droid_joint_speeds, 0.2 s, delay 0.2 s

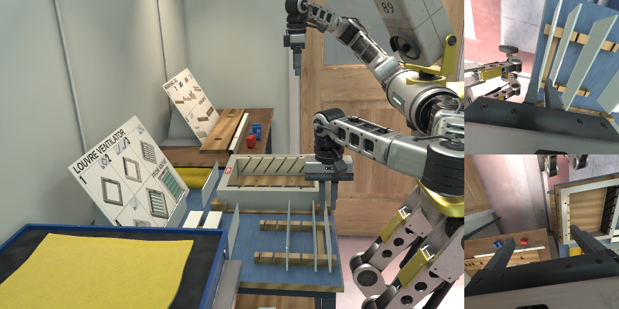R joints 141 52 -107 95 -57 111 -135, 381 -269 347, 0 0 -100, 0 100 0, 110. L joints 94 73 -88 128 94 -93 -38, 335 275 109, -1 0 -100, 100 -6 -1, 14. Torso joints 358. Base. Camera 456 1214 609, 11 -93 -36, -99 -9 -6

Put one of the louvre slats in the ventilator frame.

[0.00, 0.00, 0.00, 0.00, 0.00, 0.00, 0.00, 0.00, -0.12, 0.01, -0.07, 0.00, -0.13, 0.13, -0.01, 0.87, 0.000, 0.000, 0.000, 0.00]
